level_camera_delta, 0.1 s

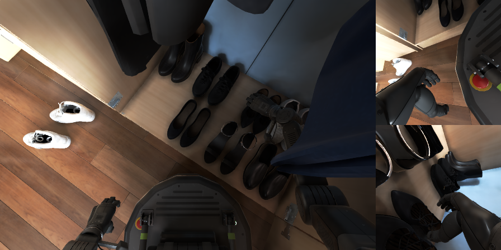R 352 776 283, 33 86 38, -84 7 54, 70, tips 15 4 125, 21 90 125, 4 90 125, -12 90 122, -27 92 108. L -288 700 -200, -12 94 -33, -1 -33 -94, 63, tips 15 -8 124, 21 -86 125, 4 -86 125, -13 -86 122, -27 -88 110. Base. Head 0 46. Camera 870, 0 97 23, 100 0 0

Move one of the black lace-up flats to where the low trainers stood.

R498508503500500500502t500499500i500501500m500501500r500501500l500500500 L500500500500500500501t500500500i500500500m500501500l499498499 B500500500
